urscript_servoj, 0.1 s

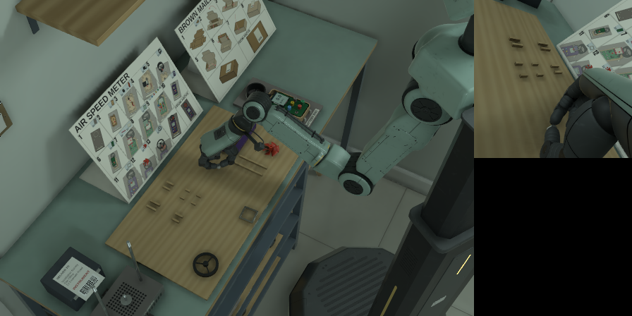R joints -33 10 104 22 -85 -35, 464 358 810, 0 0 -100, 31 95 0, 0, tips 22 42 129, 24 67 131, 8 52 82, -13 49 73. Torso joints 612. Base. Camera -491 780 2288, 52 -27 -81, -47 -88 -1
servoj([-0.5734, 0.1741, 1.8233, 0.3885, -1.4768, -0.6108])
rq_move(255)
set_thumb([0.022, 0.042, 0.129])
set_index([0.024, 0.067, 0.131])
set_middle([0.008, 0.052, 0.082])
set_ring([-0.013, 0.049, 0.073])
set_torso([0.612])
set_base([0.000, 0.000, 0.0000])

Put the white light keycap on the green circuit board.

servoj([-0.5700, 0.1852, 1.8516, 0.3893, -1.5157, -0.5976])
set_thumb([0.023, 0.045, 0.128])
set_index([0.025, 0.064, 0.130])
set_middle([0.008, 0.053, 0.080])
set_ring([-0.013, 0.049, 0.072])
set_base([0.000, 0.000, 0.0004])
